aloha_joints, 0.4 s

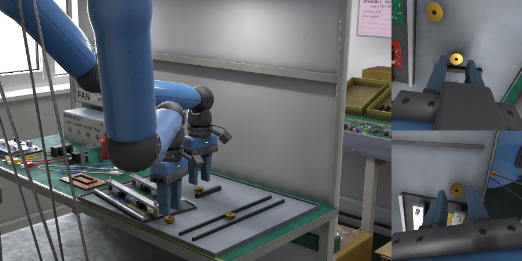R joints -35 5 88 0 -94 -68, 401 5 47, 0 0 -100, -97 -22 0, 35. L joints -12 35 44 0 -79 97, 610 104 48, 0 0 -100, 100 -9 0, 35. Torso joints 830. Base. Camera -534 -978 572, 70 67 -24, 69 -72 0
[-0.208, 0.607, 0.775, -0.003, -1.386, 1.694, 0.37, -0.604, 0.093, 1.543, -0.002, -1.638, -1.193, 0.37, 0.830, 0.000, 0.000, 0.000]

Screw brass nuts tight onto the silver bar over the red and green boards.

[-0.208, 0.608, 0.762, -0.002, -1.371, 1.694, 0.37, -0.603, 0.094, 1.533, -0.001, -1.629, -1.194, 0.37, 0.830, 0.000, 0.000, 0.000]
